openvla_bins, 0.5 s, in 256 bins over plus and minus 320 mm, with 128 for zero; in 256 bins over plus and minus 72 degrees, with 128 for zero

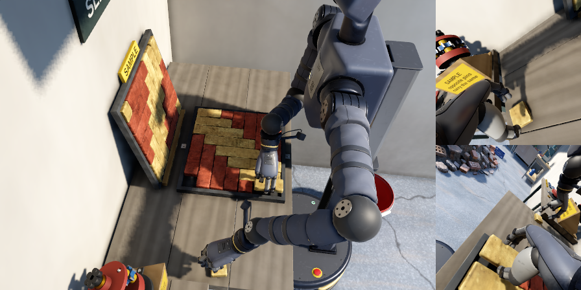R 181 135 1380, -2 64 76, -11 76 -64, 44, tips 15 18 124, 24 77 125, 6 77 125, -10 42 56, -22 42 51. L 2 354 1184, 0 66 75, 100 -7 6, 57, tips 15 -11 124, 24 -83 125, 7 -83 125, -10 -41 66, -21 -39 59. Base. Camera 1176, 2 -66 -75

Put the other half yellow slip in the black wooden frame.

127 132 133 128 128 128 76 128 128 128 128 128 128 128 128 128 128 128 128 128 128 128 128 135 136 128 129 127 149 128 128 128 128 128 128 128 128 128 128 128 128 128 128 128 128 128 128
